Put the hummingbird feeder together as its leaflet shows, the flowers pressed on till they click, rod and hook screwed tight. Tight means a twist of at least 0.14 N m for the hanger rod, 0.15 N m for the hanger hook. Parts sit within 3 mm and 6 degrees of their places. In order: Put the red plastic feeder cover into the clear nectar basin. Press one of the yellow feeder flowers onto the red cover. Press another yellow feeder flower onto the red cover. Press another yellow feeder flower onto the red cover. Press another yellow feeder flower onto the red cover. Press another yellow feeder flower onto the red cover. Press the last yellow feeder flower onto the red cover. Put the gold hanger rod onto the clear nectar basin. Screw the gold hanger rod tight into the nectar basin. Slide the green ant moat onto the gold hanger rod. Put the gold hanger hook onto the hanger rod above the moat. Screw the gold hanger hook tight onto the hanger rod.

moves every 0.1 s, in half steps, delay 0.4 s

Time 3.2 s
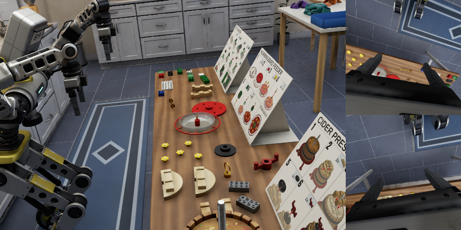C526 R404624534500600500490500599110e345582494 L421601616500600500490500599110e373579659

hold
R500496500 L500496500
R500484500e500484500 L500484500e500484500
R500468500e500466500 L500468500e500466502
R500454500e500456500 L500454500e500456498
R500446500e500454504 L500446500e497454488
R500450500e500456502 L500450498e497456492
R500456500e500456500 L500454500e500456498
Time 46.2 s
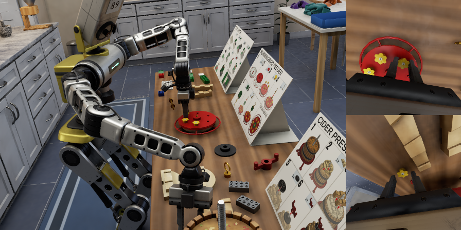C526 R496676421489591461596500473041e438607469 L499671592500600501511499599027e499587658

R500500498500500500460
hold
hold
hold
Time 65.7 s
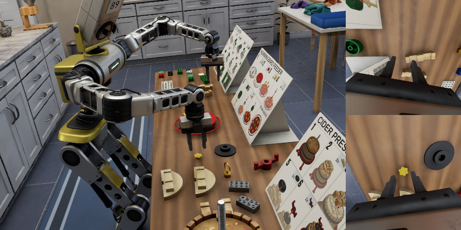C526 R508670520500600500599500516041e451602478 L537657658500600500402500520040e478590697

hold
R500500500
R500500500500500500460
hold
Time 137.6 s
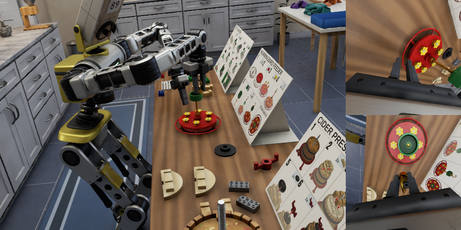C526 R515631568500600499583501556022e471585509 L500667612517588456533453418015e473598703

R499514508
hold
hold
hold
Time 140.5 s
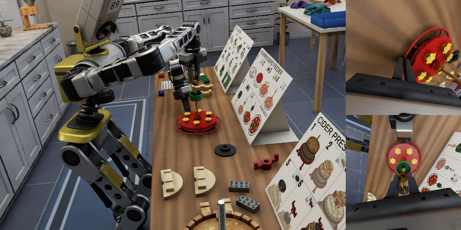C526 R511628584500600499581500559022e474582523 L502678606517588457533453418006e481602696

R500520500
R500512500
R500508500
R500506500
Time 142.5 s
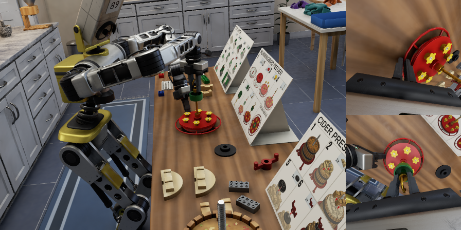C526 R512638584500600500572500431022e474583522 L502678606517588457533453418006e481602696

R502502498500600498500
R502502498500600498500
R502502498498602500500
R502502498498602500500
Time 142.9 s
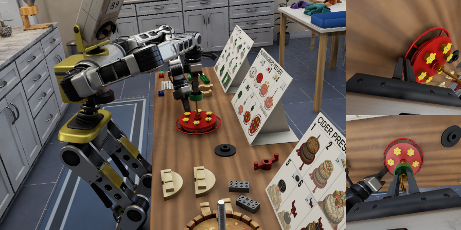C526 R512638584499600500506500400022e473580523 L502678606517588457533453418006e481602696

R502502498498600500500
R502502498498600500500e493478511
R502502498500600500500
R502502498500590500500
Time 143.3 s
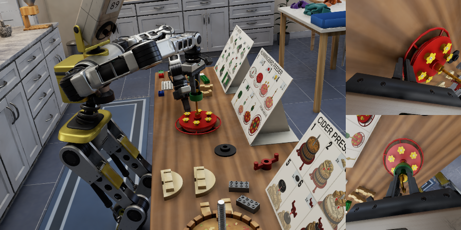C526 R512638584500600500437500422022e473577524 L502678606517588457533453418006e481602696

R502502498498572500500
R502502498498542500500 L500500500500500500500
hold
hold
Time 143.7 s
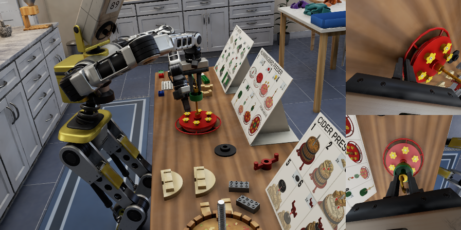C526 R512638584500600500401500484022e471573525 L502677606517588457533453418006e481602696

R500502498500500500500
hold
hold
R502502498500498500524
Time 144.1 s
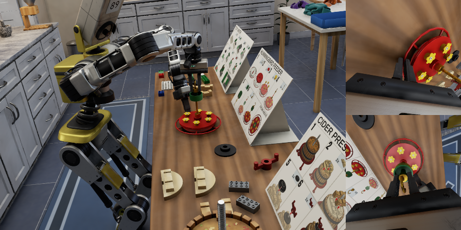C526 R512638584500600500400500510022e471571526 L502677606517588457533453418006e481602696

hold
R500502498
L500500500
hold
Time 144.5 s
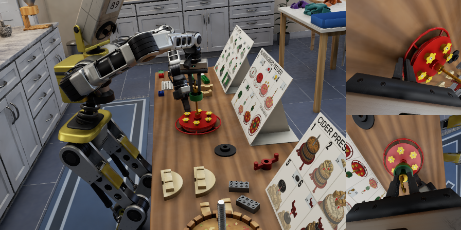C526 R512638584500600500401500510022e470571526 L502677606517588457533453418006e481602696

R500492502
R500486502
R500484500
R500484500498496500500
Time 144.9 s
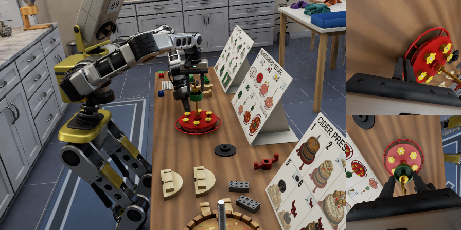C526 R512638583500600500400500510046e470571526 L502678606517588457533453418006e481602696

R500490500500470500500
R500498500500440500500
R500502498500416500500
R500500500500404500500
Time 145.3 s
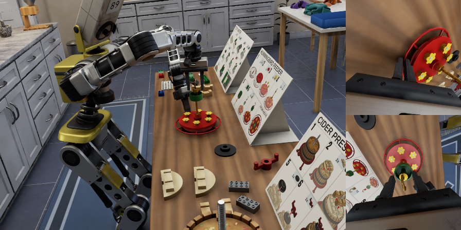C526 R512636584500600500400500509046e470570526 L502678606517588457533453418006e481602696

R500500500500398500500
R500500500500396500500
R500500500500396500500
R500500500500396500500
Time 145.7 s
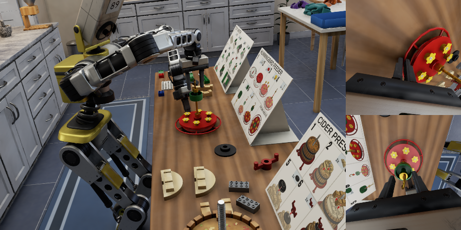C526 R512635584500600500407500462046e471572525 L502678606517588457533453418006e481602696

R500500500500396500500
R500500500500396500500
R500500500500396500500
R500500500500396500500
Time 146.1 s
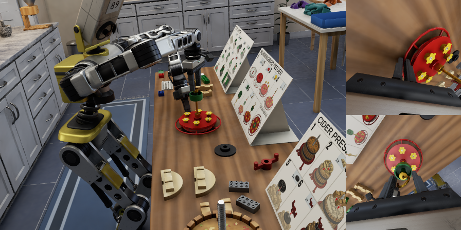C526 R512635584500600500459500409046e472576524 L502678606517588456533453418006e481602696

R500500500500396500500
R500502500500396500500
R500500500500396500500
R500500500500396502500
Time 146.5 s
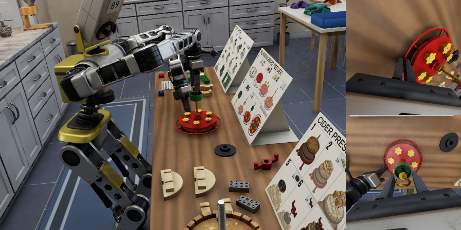C526 R512635584500600500534500406046e473580523 L502678606517588456533453418006e481602696

R500500500500396500500e502504502
R500500502500396500500
R500500500500396500500
R500500500500396500500
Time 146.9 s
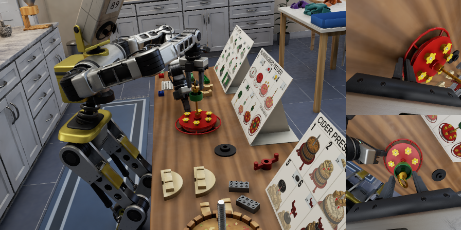C526 R512635584500600500590500456046e474583522 L502678606517588456533453418006e481602696

R500500500500396500500
R500500500500396500500
R500500500500396500500
R500502500500396500500
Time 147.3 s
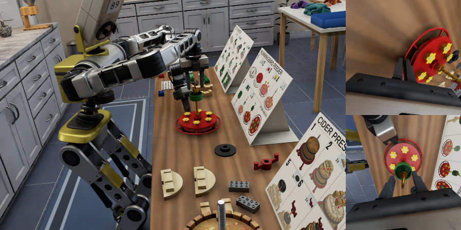C526 R512635584500600500595500531046e475585522 L502678606517588456533453418006e481602696

R500500500500396500500
R500500500498396500500
R500500500498396500500
R500500500500398502500
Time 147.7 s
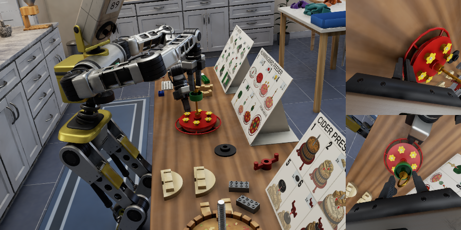C526 R512635584500600500547500588046e475587522 L502678606517588456533453418006e481602696

R500500500500408502500
R500500500500424500500
R500500500500454500500
hold
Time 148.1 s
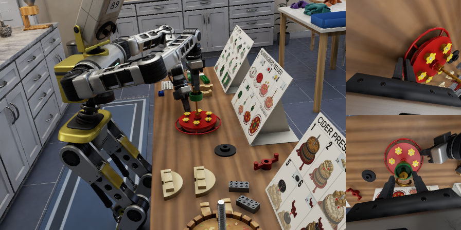C526 R512635584500600499472501596046e476589522 L502678606517588456533453418006e481602696

R500500500
R500500500500500500460
R500500500500500500460
R500500500500502500466
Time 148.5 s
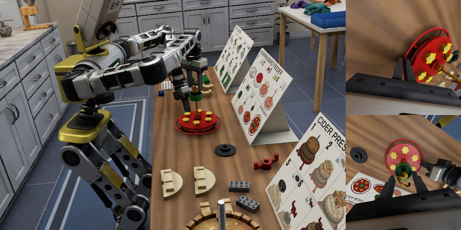C526 R512635583500600500432500574046e476590522 L502678606517588456533453418006e481602696

hold
hold
hold
R500500500500504498500
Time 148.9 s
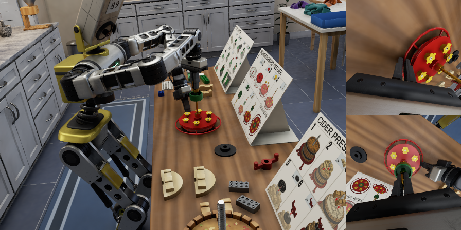C526 R512635584500600500432500574005e476590522 L502678606517588457533453418006e481602696

R500500500500530498500
R502500500500560500500
R502500500500584500500
R502500500500598498500
R500500500500602498500
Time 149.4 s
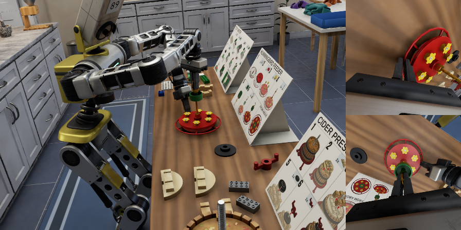C526 R512635584500600500434500575005e476590522 L503678606518588457533453418006e481602696

R502500498500604498500e498484500
R502500498500604500500
R502500498498604500500
R502500498498604498500
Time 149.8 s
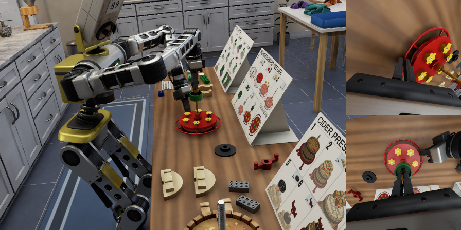C526 R512635584500600500494500600005e476590522 L503678606518588456533453418006e481602696

R500500498498604498500
R500500498498604498500
R502500498498606500500
R502500498498606500500
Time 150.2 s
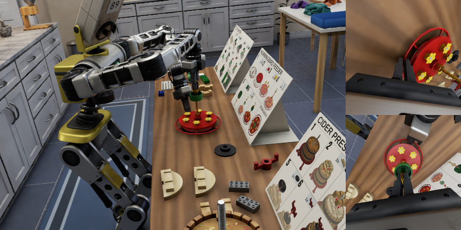C526 R512635584499600500564500576005e475587522 L502678606517588456533453418006e481602696

R500500498498604500500
R500500498498604500500
R500500498498604500500
R500500498498604500500e494480502
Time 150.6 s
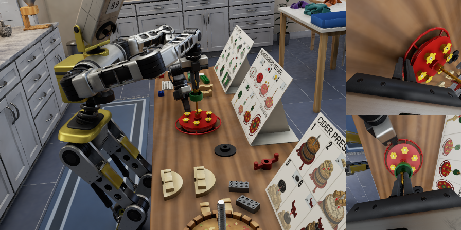C526 R512635584500600500600500509005e475585522 L503678606517588456533453418006e481602696

R500500498498604500500
R500500498498604500500
R500500498498604500500
R500500498498604500500
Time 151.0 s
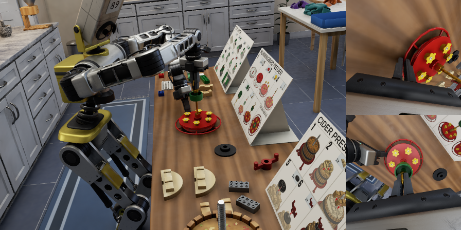C526 R512635584500600500578500438005e474583522 L503678606518588457533453418006e481602696

R500500500498604500500
R500500500498604500500
R500500500500604500500
R500500498500604500500
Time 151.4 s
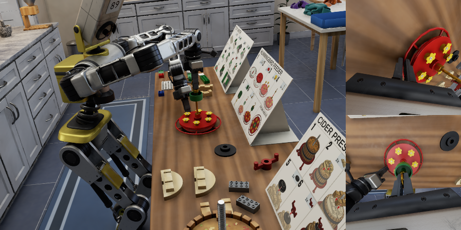C526 R512635584500600500513500401005e473580523 L503678606518588457533453418006e481602696

R500500500500604500500
R500500500500604500500
R500500500500602500500e491476511
R500500500500592500500
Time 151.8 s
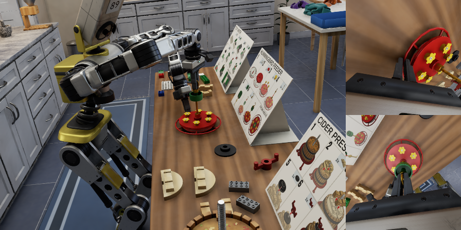C526 R512635584500600500441500420005e472576523 L503678606518588456533453418006e481602696

R500500500500576500500
R500500500500546500500
hold
hold
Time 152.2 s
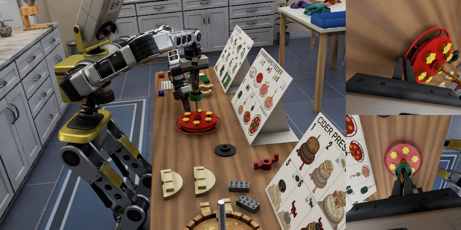C526 R512635584500600500402500482005e471572525 L503678606518588457533453418006e481602696

hold
R502500500500500500540
R502500500500500500540
R500502500500500500524
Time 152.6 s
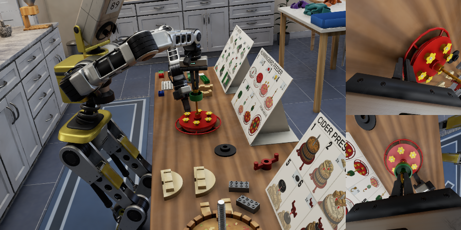C526 R512635584500600500401500510005e470570526 L503678606518588457533453418006e481602696

hold
R500500500500484500500
R500500500500454500500
R500500500500426500500
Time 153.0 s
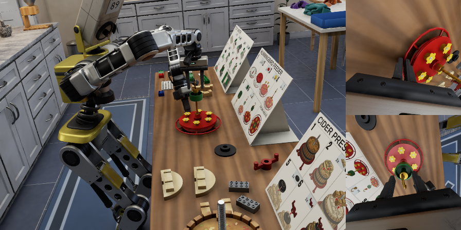C526 R512635584500600500401500510047e470570526 L503678606518588457533453418006e481602696

R498500500500408500500
R500500500500400500500
R500500500500396500500
R500498500500396500500
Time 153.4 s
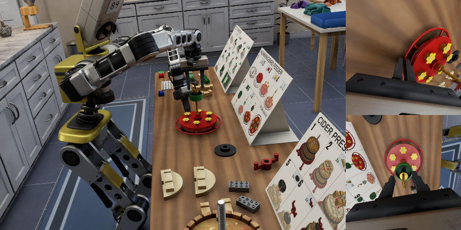C526 R512635584500600500401500488047e470571526 L503678606518588457533453418006e481602696

R500500500500396500500
R500500500500396500500
R500500500500396500500
R500500500500396500500
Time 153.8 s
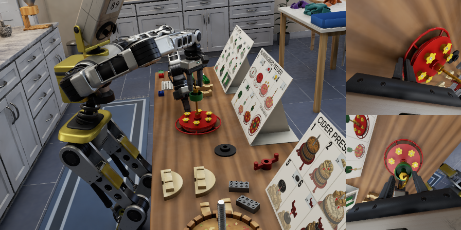C526 R512635584500600500428500431047e472575524 L503678606518588457533453418006e481602696

R500500500500396500500
R500500500500396500500
R500502500500396500500
R498500500500396500500
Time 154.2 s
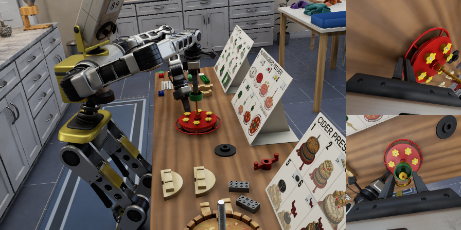C526 R512635584500600500506500400047e473579523 L502678606518588457533453418006e481602696

R500500500500396500500
R500500500500396500500
R500500500498396500500
R500500502500396500500
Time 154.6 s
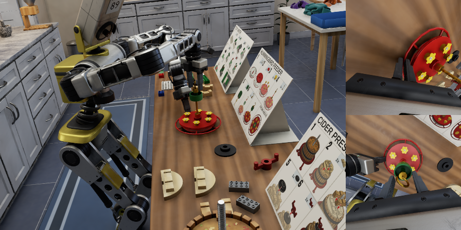C526 R512635584500600500567500426047e474582522 L502678606518588457533453418006e481602696

R500500502500396500500e502504502
R500500500500396500500
R498500500500396502500
R500500500500396502500
